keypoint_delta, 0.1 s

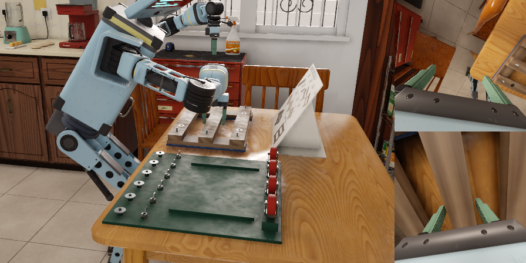R 79 542 1677, 0 100 0, 98 0 -18, 70. L 89 319 2171, 0 100 0, 2 0 -100, 110. Base. Camera 1338, 1 33 94, 100 -2 0

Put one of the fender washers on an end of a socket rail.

R500480500500501500500501500 L500500500 B500500500
